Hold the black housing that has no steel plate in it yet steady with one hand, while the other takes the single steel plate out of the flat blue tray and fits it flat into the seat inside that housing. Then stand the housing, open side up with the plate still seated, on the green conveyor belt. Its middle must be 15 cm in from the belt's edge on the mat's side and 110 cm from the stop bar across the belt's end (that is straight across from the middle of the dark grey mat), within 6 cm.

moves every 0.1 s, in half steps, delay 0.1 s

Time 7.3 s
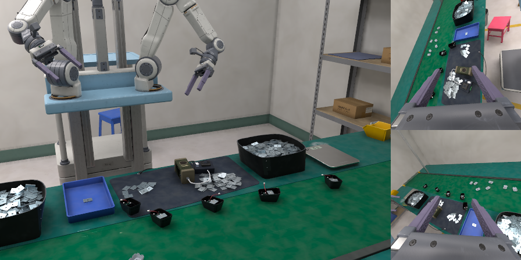C520 R396553534577548457438537430080e363486622 L496585600461564434443540572080e472489645

hold
R500504500499498502500 L496498492502498501500
R501510498497496503500 L495496478504494501500
R502526494496490507500 L485494452510486503500
R502544491494484511500 L475494420517476504500
R502556488493478515500 L466496400522468508500
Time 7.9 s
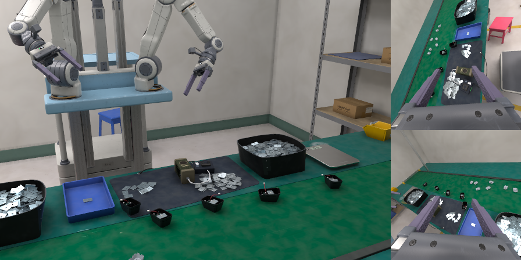C520 R397556533577550459440534428080e363486620 L494585595463566434439537571080e470489644

R503564487492476516500 L461500393524462509500
R504566488490474515500 L460504397522460511500
R504568488491472514500 L459508402520458511500
R504568488491472514500 L458514406520458511500
R504570488493472512500 L458518409518456510500
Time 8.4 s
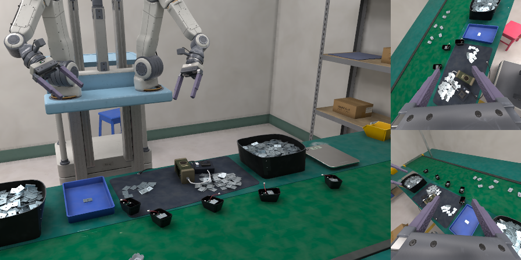C520 R397571530578556472453522415080e359485602 L485586572477575438418520554080e456486640

R506572489493472512500 L458522412516456508500
R504574488491472511500 L457526413516456508500
R504574488492472509500 L456532415515456507500
R504576488492470509500 L455536416513456506500
R506578489492470509500 L452540417510454503500
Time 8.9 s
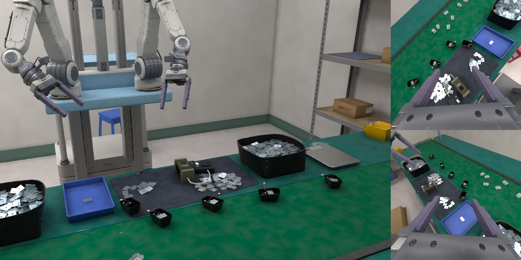C520 R398584528578560483468515406080e356489587 L477591556490581443405510531080e454486635

R506582489494470508500 L449544417509454502500
R506584489494470508500 L445548416507454501500
R506586489494470508491 L441552418504454498495
R506580492495472506500 L442552429501458498500
R504568495496476505500 L447546441498464496500
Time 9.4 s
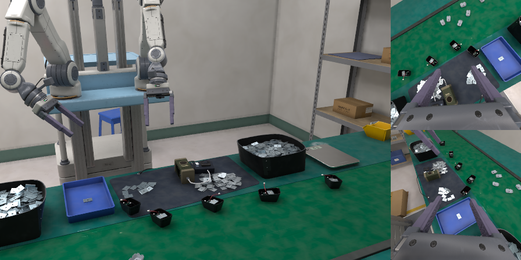C520 R400602526576564497489509401071e355497568 L466602538508585448400508499075e452490620

R504558495495480503500 L454540449495470496500
R504554495495482503491 L455538453493472496495
R504566495495480503500 L446550449491470495500
R504578495496476505491 L435566444488464496495
R504588495495472506500 L427582443484462495500
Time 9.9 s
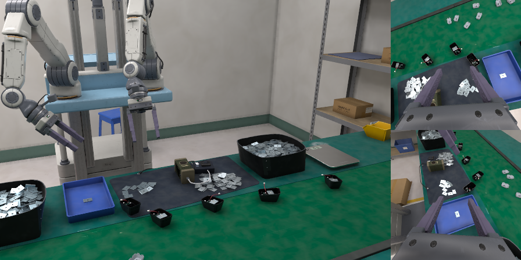C520 R401615525574566507504506400053e356506555 L456611528522583448404511476065e445497604

R504592495494472508491 L426590448481462495495
R505592497494472508500 L429598457478462495500
R504592495494472508500 L434604467475464495500
R504588495494472508500 L444606477476466498500
R504582495492474506500 L456602485477470499500
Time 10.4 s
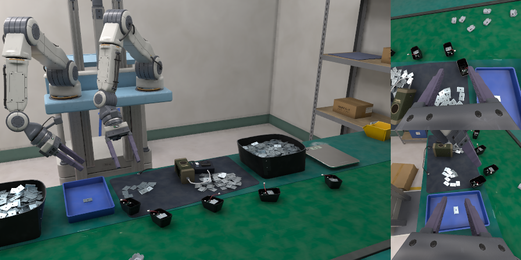C520 R401634524568570519524503403044e358521542 L441632518540574446415509449060e427516585

R503570497495478506500 L468590492479476501500
R503556497495482506500 L478576498483482502500
R501540498496488505500 L486556501487488503500
R501526498497492503500 L492538501493492502500
hold
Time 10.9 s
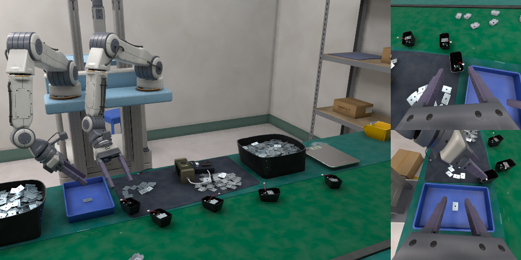C520 R402647523562574526538500407044e362532536 L436648517548568444424501436060e416535577

L497510500497498500500
hold
hold
hold
hold
R504510501498500506492 L504512495500502500497
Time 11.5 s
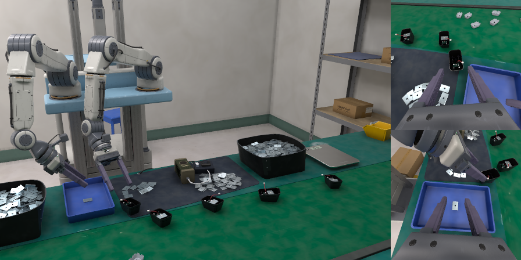C520 R402648523562574526539500408044e362533535 L435650517549567444424500435060e414538576

R509522502494500513500 L509526489500502500497
R512534502488500524500 L516544480503504500500
R513540503485500531500 L522556474503506500500
R512544502484500536500 L525556466
R510546500484500539500 L528552466
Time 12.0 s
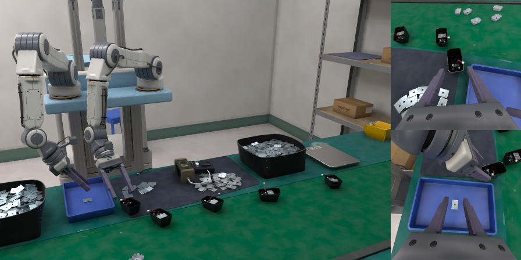C520 R404654523551583521539500408036e367532536 L438657514547567443423501436057e416544573

R506548499485500534500 L523538472
R503546500487500528500 L516524480
R500540500490500518500 L509512489
R500530500
R500518500 L501502498
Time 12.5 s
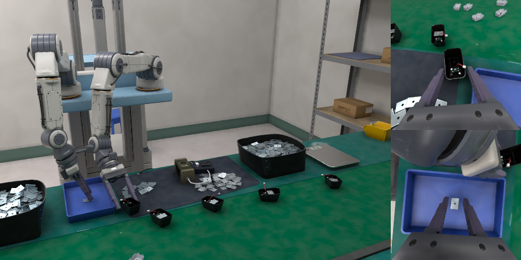C520 R405663523533594514539500408036e378533537 L441664509547567443422501437057e420552570

hold
hold
L500500500500500500483
hold
hold
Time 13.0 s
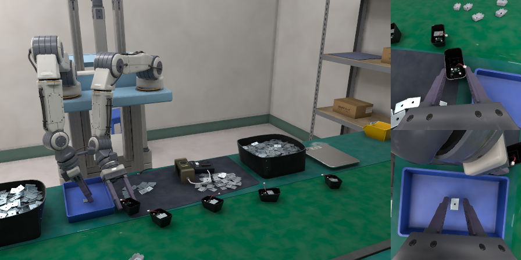C520 R405665523532594513539499408036e379535537 L442664509547567443422501437046e420552570

hold
L500500500500500500492
hold
hold
R498502499502502501500
R498504499502506501500
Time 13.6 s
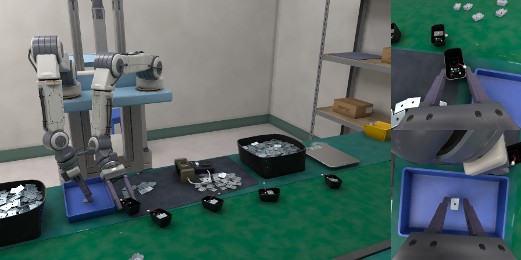C520 R405665523532594513539499408036e379535537 L442664509547567443422501437046e420552570

R497508497
R498508499
R498510499
R500500500
hold
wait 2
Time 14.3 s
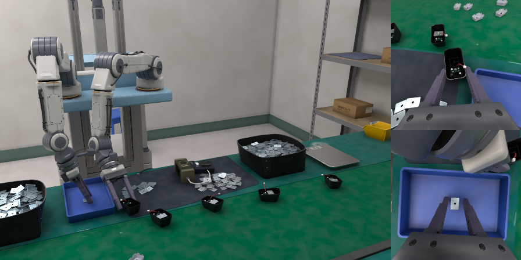C520 R405666523532594513537500407036e379536536 L442664509547567443422501437046e420552570

hold
hold
R500500500500500500482
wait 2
R500500500500500500496
hold
R500486500
R501470498
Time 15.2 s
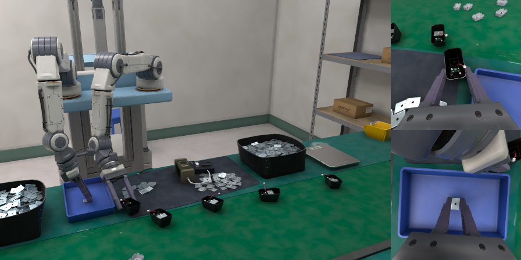C520 R404666523532594513537500407020e379535537 L442664509547567443422501437046e420552570

R508442494500496500500
R517420488500490500500
R538418472500482500500
R559434456502476501500
R576456441502472501500
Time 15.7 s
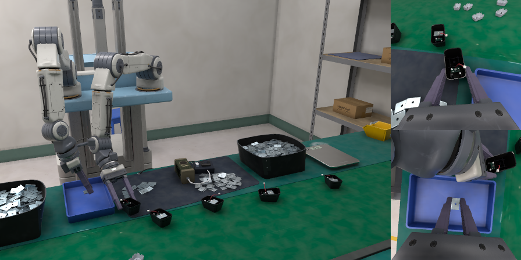C520 R407654521531594514541500409020e379527541 L442664509547567443422501437046e420552570

R584470435500468500500
R591480433500468500500
R593486434500470500500
R594490442500474500500
R591494455498478499500
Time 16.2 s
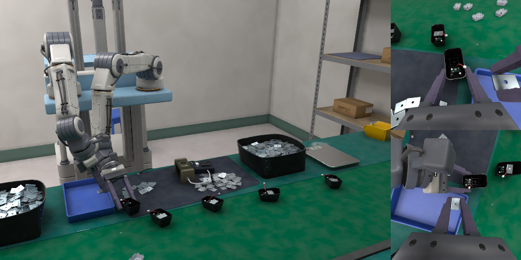C520 R425647508527594521560501420020e389534540 L442664509547567443422501437046e420552570

R577498470498486499500
R558500483
R535502492
R517504498
R506506499
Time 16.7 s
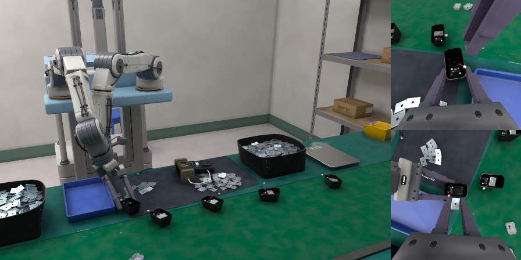C520 R439647501525594523567501426020e396544540 L442664509547567443422501437046e420552570

hold
hold
hold
R506502505
R513506513
R524514522
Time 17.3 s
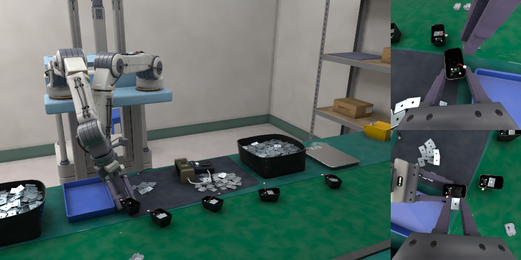C520 R440648501525594523567500426020e397545540 L442664509547567443422501437046e420552570

R531520528
R531530528
R527536524498500499500
R516538515
R506534508
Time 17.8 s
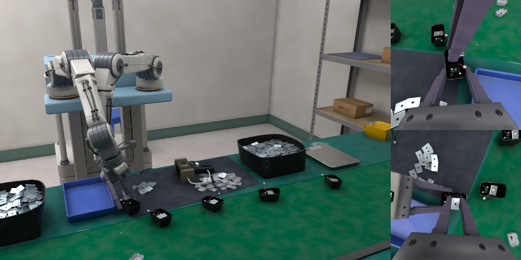C520 R446653506525594523567500426020e401548541 L442664509547567443422501437046e420552570

R503528503
R500522500
R500520500
R500514500
R500510500
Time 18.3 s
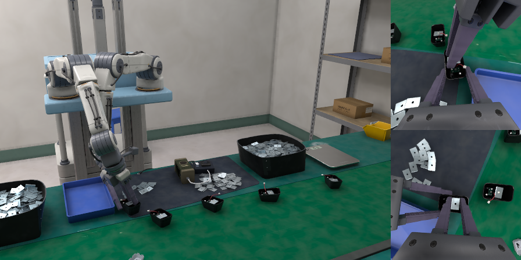C520 R446659507526594523567500426020e402551541 L442664509547567443422501437046e420552570

R500506500
R500504500
hold
hold
R500502500500500500510
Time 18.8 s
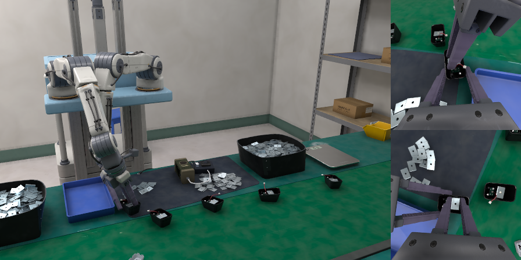C520 R446660507526594523567500426020e402552541 L442664509547567443422501437046e420552570

R500502500500500500504
hold
hold
R500494500
R500482500
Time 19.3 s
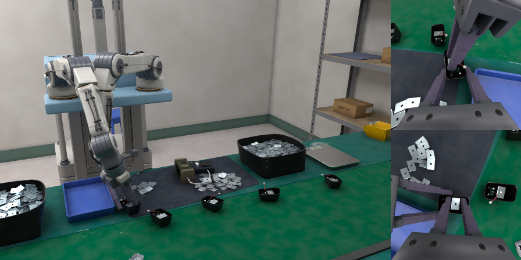C520 R446660507525594523567500426024e402552540 L442664509547567443422501437046e420552570

R498462499
R495436496
R484418485504506495500 L500494500
R467412468509514486500 L500486500
R451420455514522480500 L500470500
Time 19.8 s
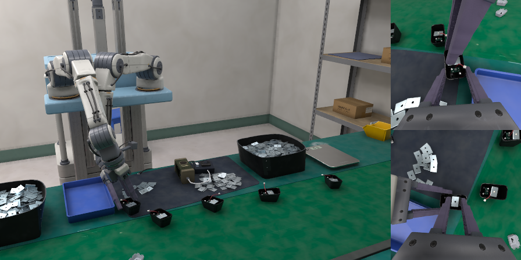C520 R445649505527593523566499425024e398543541 L442664509547567443422501437046e420552570

R444434452516526474500 L500450500
R441446455518528471500 L513434497
R440454459518530468500 L536426491
R438456462518530468500 L564436485
R433458466517530470500 L587456478
